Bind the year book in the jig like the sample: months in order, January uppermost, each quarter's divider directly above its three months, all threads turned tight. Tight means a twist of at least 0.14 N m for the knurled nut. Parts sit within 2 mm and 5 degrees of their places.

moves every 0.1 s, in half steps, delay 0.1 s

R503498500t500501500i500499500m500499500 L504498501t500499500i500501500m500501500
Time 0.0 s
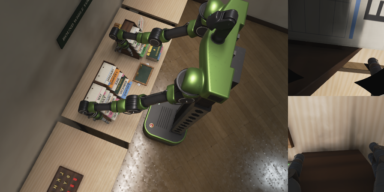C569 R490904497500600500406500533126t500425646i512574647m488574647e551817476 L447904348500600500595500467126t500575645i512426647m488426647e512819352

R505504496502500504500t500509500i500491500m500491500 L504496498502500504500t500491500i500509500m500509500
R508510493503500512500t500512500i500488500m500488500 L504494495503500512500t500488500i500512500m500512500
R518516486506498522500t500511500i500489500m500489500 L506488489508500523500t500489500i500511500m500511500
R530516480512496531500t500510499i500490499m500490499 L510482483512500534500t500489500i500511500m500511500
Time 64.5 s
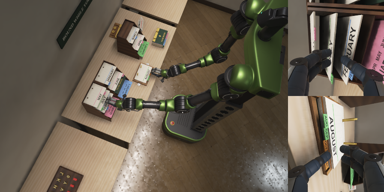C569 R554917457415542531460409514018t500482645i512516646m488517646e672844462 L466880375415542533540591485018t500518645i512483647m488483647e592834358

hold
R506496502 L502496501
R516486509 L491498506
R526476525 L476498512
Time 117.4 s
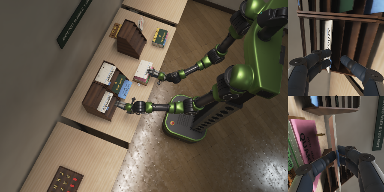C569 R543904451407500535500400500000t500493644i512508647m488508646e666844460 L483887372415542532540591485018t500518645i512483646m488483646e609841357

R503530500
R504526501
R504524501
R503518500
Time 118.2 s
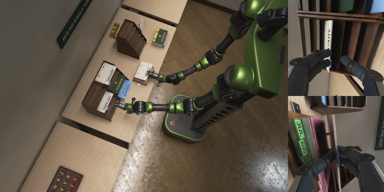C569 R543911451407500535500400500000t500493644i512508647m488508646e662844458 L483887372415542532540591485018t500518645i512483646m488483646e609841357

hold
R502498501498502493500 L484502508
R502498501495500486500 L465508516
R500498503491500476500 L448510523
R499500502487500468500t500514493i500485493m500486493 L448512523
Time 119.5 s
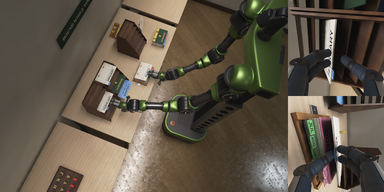C569 R547912450413535533467406512007t500488645i512512647m488512646e666844460 L473890376415542532540591485018t500518645i512483646m488483646e599837358

R538496489495500486500t500496500i500504500
Ri500501500
hold
hold
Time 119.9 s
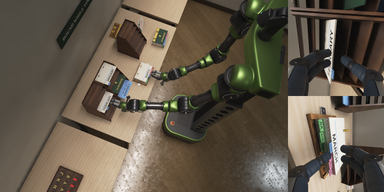C569 R553911448415542532460409515018t500482645i512517647m488517646e670844461 L473889375415542532540591485018t500518645i512483646m488483646e599837358

hold
hold
R510496517 L491498506
R518492539 L476498512t500498500i500503500m500503500
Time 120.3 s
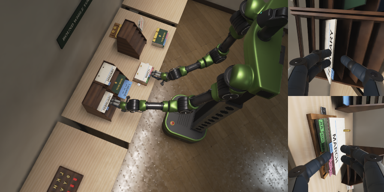C569 R553911448415543532460410515018t500482645i512517647m488517646e670844461 L473890375415542532540591485018t500518645i512483646m488483646e599837358

R530488570 L465498516t500495498i500504499m500503499
R537484595 L464498518500500503500t500498500i500502500m500502500
R538484613 L476494512504500511500t500496500i500504500m500504500
R532482621 L488490509509500522500t500498501m500503501
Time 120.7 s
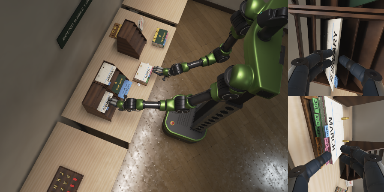C569 R557909460416543532460410515018t500482645i512517647m488517646e676844463 L467890378415542532539591485012t500515644i512485646m488485646e593835359

R525480626 L498488503513500532500t500497501i500504501m500504501
R520480627 L502488501514500535500t500496500i500504500m500504500
R514482628 L503490500513500532500t500495500i500505500m500505500
R510482627 L505492496511500528500t500495500i500506500m500506500
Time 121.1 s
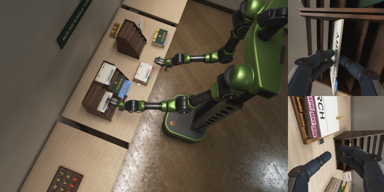C569 R561907478415543532460410515018t500482645i512517647m488517646e684843461 L466888379410527534525596490006t500512646i512489647m488489647e596836358

R509482629 L523494490509500524500t500495500i500505500m500505500
R508482623 L547494480507500520500t500496498i500503498m500503498
R507484605 L581494468509500522500t500487493i500509495m500509495
R509488579 L610494460509500522500t500480488i500515492m500515492
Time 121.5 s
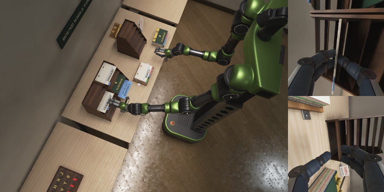C569 R561904502415543532460410515018t500482645i512517647m488517646e681844458 L470887377407510536509599496000t500509646i512492647m488492647e601838357

R507492548 L629494461507498518500t500479487i500517491m500517491
L632494477t500480488i500518491m500518491
L616498522t500481489
L597502570t500481490
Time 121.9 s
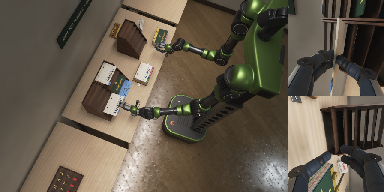C569 R562902510415542532460409515018t500482645i512517647m488517646e678844458 L490886372406501535501600500000t500507644i512492646m488492646e623844357

L584506605500502500500
L579508619
L577508620
L577508620500502500500
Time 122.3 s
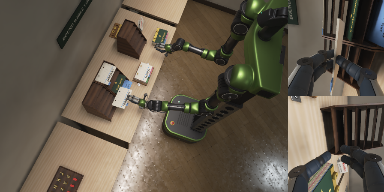C569 R562903510415543532460410515018t500482645i512517647m488517646e678844458 L504887389406502535501600499000t500507644i512492646m488492646e637844357

L577510620
L576514619500500497500
L576518619
L576522619500500497500
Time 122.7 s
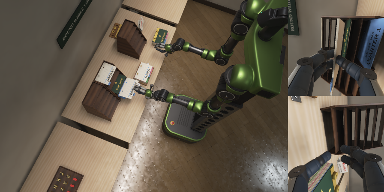C569 R562903510415543532460409515018t500482645i512517647m488517646e678844458 L516889409407503535502600499000t500507644i512492646m488492646e642844354

L574524618
L574528618
L575532616498502499500
L574534615500502497500
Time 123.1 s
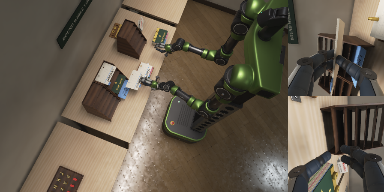C569 R562903510415543532460410515018t500482645i512517647m488517646e678844458 L527893427406504535503600499000t500507644i512492646m488492646e639844353

L574536615
L572534611
L563526597
L549518574
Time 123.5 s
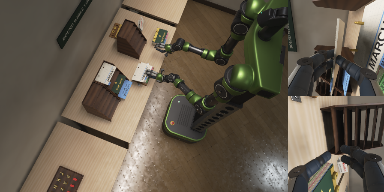C569 R562903510415543532460410515018t500482645i512517647m488517646e678844458 L540900449407505536504600498000t500507644i512492646m488492646e633844360

L529510544
L516504519
hold
Lt500482491
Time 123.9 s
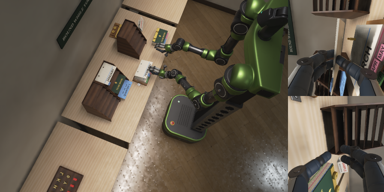C569 R562903510415543532460410515018t500482645i512517647m488517646e678844458 L545902457407505536504600498000t500507644i512492646m488492646e630844367

hold
hold
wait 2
L500500497
R501498496
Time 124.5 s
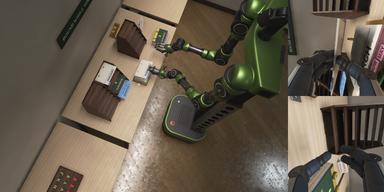C569 R562903510415543532460410515018t500482645i512517647m488517646e678844458 L545902457407505536505600498000t500507644i512492646m488493646e630844367

hold
hold
hold
hold
L501508498
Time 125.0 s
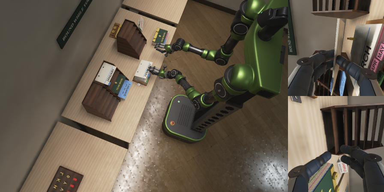C569 R562903510415543532460410515018t500482645i512517647m488517646e678844458 L545902456407505536505600498000t500507644i512492646m488493646e630844367

L502518497
L502524497
L502526497
L501524498
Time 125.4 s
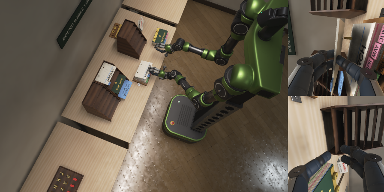C569 R562903510415543532460410515018t500482645i512517647m488517646e678844458 L545905456407505536505600498000t500507644i512492646m488493646e629844368

L501524498
L501516498t500482491i500519490m500518490
hold
hold
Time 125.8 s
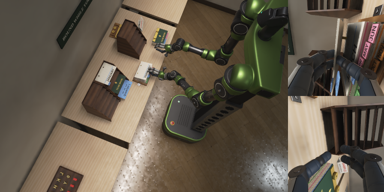C569 R562903510415543532460410515018t500482645i512517647m488517646e678844458 L545909456407505536505600498000t500507644i512493646m488493646e628843370

hold
L500500497498500493500
L500500497495500486500
L498502499490500477500
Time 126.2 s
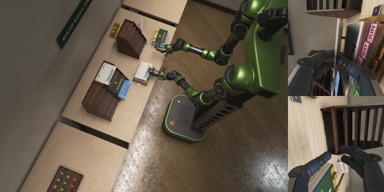C569 R562903510415543532460410515018t500482645i512517647m488517646e678844458 L545909456407507536506600498000t500507644i512493646m488493646e628843370

L500504500486500469500t500486493i500514493m500514493
L500506500485500466500t500495498i500505498m500505498
L500506500488500466500t500501500i500499500m500499500
L502504501492500474500t500501499i500497500m500497500
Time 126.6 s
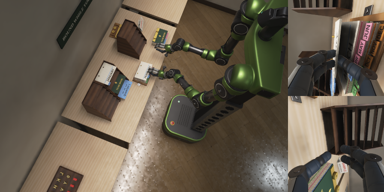C569 R562903510415543532460409515018t500482645i512517647m488517646e678844458 L545910456409524535523597491000t500509645i512493646m488493646e628843369

L506500499494500481500t500499499i500499500m500499500
L523496492494500485500t500500499i500499500m500499500
L537490478494500485500t500506500i500494500m500494500
L525470456495500486500t500509500i500493500m500491500
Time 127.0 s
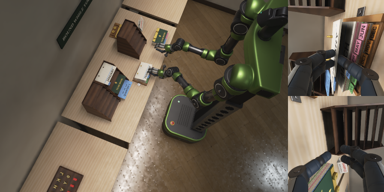C569 R562903510415543532460410515018t500482645i512517647m488517646e678844458 L547911456413536533534593487003t500510644i512490646m488490646e628843369

L496450435496500489500t500508501m500493501
L461434426t500504501
L432428427t500501501
L414430435
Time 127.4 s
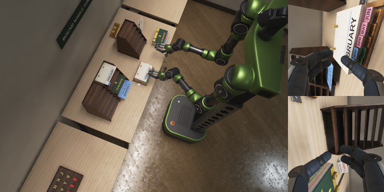C569 R562903510415542532460409515018t500482645i512517647m488517646e678844458 L546903446416542533540591485018t500519645i512484646m488483647e632844361

L400432443
L394434451
L391436456
L391438459
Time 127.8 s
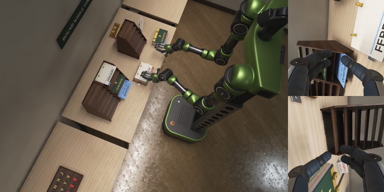C569 R562903510415543532460410515018t500482645i512517647m488517646e678844458 L529892436416543533540590485018t500518646i512484646m488483647e631844360

L387438461
L386440462
L386442462
L386440465
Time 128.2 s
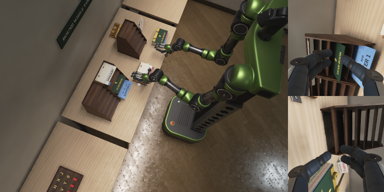C569 R562903510415543532460410515018t500482645i512517647m488517646e678844458 L510882429416542533540591485018t500518646i512484646m488483647e623843365

L386442465
L384446471
L386458479
L402474494
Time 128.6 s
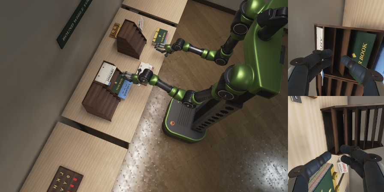C569 R562903510415543532460410515018t500482645i512517647m488517646e678844458 L493874424416542533540591485018t500518646i512484646m488483647e610840370

L425490507
L457500508
hold
L496498502
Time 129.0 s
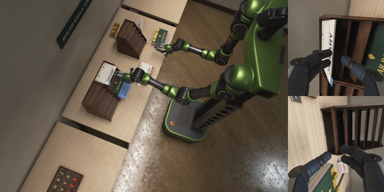C569 R562903510415543532460410515018t500482645i512517647m488517646e678844458 L478871424415542532540591485018t500518646i512484646m488483647e598835374

R503498500
L503498500
hold
hold
L489500504
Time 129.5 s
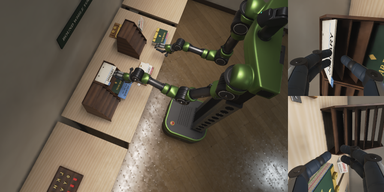C569 R562903510415543532460409515018t500482645i512517647m488517646e678844458 L477871425415542532539591485018t500518646i512484646m488483647e597835374

L476500509t500497500i500502501m500503500
L465498514t500494498i500503499m500505498
L464498515502500501500t500497500i500502501m500504500
L474496511504500511500t500495500i500505500m500505500
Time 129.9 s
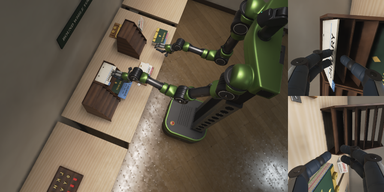C569 R562903510415543532460409515018t500482645i512517647m488517646e678844458 L474872426415542532539591485014t500516645i512485647m488485647e593833375

L488492506509500522500
L497490500512500531500t500496500i500505500m500505500
L501486498514500535500t500495500i500505500m500505500
L504490498513500532500t500495500i500505500m500505500
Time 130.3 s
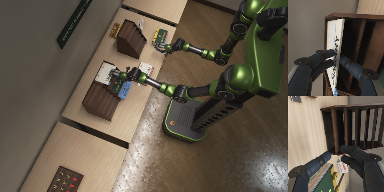C569 R562903510415543532460410515018t500482645i512517647m488517646e678844458 L470871428412533534531594488005t500512645i512489647m488489647e593833376

L507492498511500528500t500501500i500505500m500505500
L520494493510500523500t500495498i500504498m500505498
L542496484507500520500t500486492i500510494m500511494
L573494469509500522500t500477487i500515491m500515491
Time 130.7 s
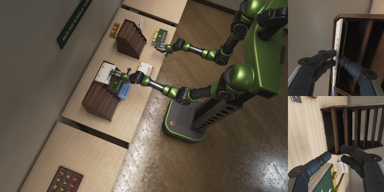C569 R562903510415543532460409515018t500482645i512517647m488517646e678844458 L471869427408517535515599494001t500511646i512492647m488493648e599836373

L600494460509500522500i500515492m500516491
L619494454508500519500
L624496461i500516492m500517491
L618512489
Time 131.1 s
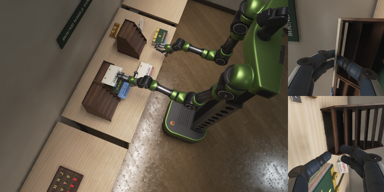C569 R562903510415543532460409515018t500482645i512517647m488517646e678844458 L485868422407503536503600499000t500507644i512493646m488493646e615842366

L610530523500500500500
L603546552
L598552566498500499500
L595558571498500499500
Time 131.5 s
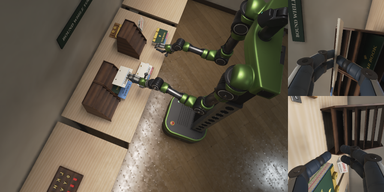C569 R562903510415542532460409515018t500482645i512517647m488517646e678844458 L504872423407501536501600500000t500507644i512493646m488493646e630844360

L595560571
L593566569500502497500
L590570567500502497500
L584576565
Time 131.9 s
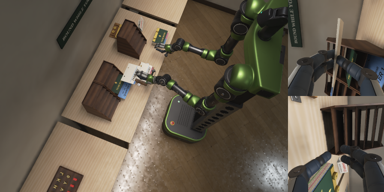C569 R562903510415543532460410515018t500482645i512517647m488517646e678844458 L520882436406502535502600499000t500507644i512493646m488493646e633844359

L582580564500500497500
L584576565
L585566566500502497500
L577544557t500481490
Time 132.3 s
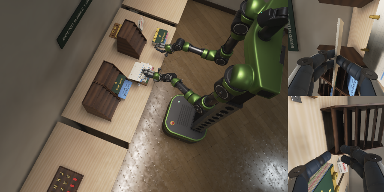C569 R562903510415543532460410515018t500482645i512517647m488517646e678844458 L533896447407504535504600499000t500507644i512493646m488493646e631844362

L562526544
L538512526
L519504512
hold
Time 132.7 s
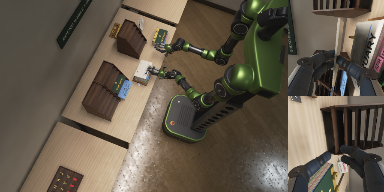C569 R562903510415543532460410515018t500482645i512517647m488517646e678844458 L544902456407504536504600499000t500507644i512493646m488493646e630844366

hold
hold
L501510498498498499500
L501522498498496496500
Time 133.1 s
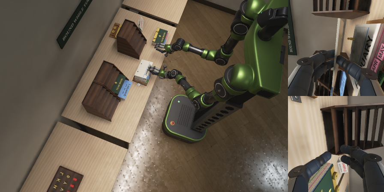C569 R562903510415543532460410515018t500482645i512517647m488517646e678844458 L545902456407505536505600498000t500507644i512493646m488493646e630844367

L501528498
L501528498
L501526498
L501524498
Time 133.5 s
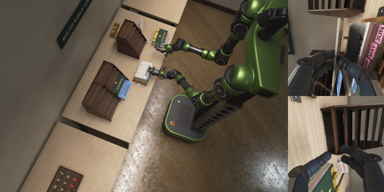C569 R562903510415543532460410515018t500482645i512517647m488517646e678844458 L545907456406507534506600498000t500507644i512493646m488493646e629843369

L501516498
hold
hold
hold
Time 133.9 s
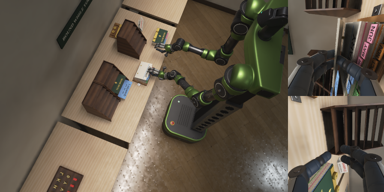C569 R562903510415543532460409515018t500482645i512517647m488517646e678844458 L545909456406507535506600498000t500507644i512493646m488493646e628843371

hold
L500500497498500493500
L501500498495500486500
L501500498491500476500t500482491m500518491
L500500500488500469500t500486493i500513494m500514493
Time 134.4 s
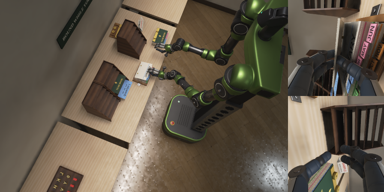C569 R562903510415543532460410515018t500482645i512517647m488517646e678844458 L545910456407509535508600497000t500507644i512493646m488493646e628843370

L500500500487500468500t500495498i500504498m500505498
L502498501488500469500t500501500i500499500m500499500
L504498501491500476500t500501500i500498500m500498500
L510498497493500482500t500499499i500499500m500499500
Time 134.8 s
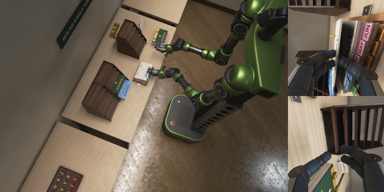C569 R562903510415543532460409515018t500482645i512517647m488517646e678844458 L545910456410529533527596490000t500509645i512492646m488493646e628843370

L524496491495500486500t500500499i500499500m500499500
L540490477497500488500t500506500i500493500m500492500
L542474451497500490500t500509500i500491500m500491500
L532458424498500493500t500508501i500493500m500493500
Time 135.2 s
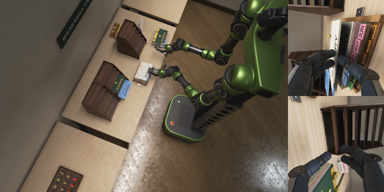C569 R562903510415543532460410515018t500482645i512517647m488517646e678844458 L547910456413538532535593487003t500511644i512491646m488490647e629844368

L503454402498502496500t500503501
L475462394
L445484394
L424504401
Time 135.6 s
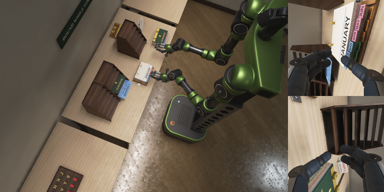C569 R562903510415542532460409515018t500482645i512517647m488517646e678844458 L550904441415542532540591485018t500518645i512483646m488483647e636844355

L410522410
L405534417
L403540423
L401544426
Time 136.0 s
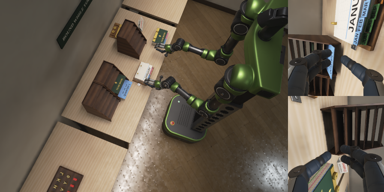C569 R562903510415543532460410515018t500482645i512517647m488517646e678844458 L536906425415542532540591485018t500518645i512483646m488483647e638844354

L396542435
L397540448
L409530472
L429520495
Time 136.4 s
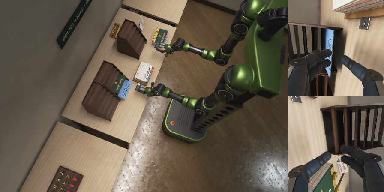C569 R562903510415543532460410515018t500482645i512517647m488517646e678844458 L519914414415542533539591485018t500518645i512483646m488483647e630844360

L458510506
hold
hold
hold
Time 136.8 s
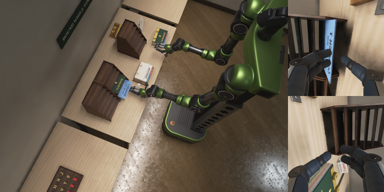C569 R562903510415543532460410515018t500482645i512517647m488517646e678844458 L510917413415542532539591485018t500518645i512483646m488483647e622843363

hold
hold
L486500505
L474500511t500498500i500503500m500503500
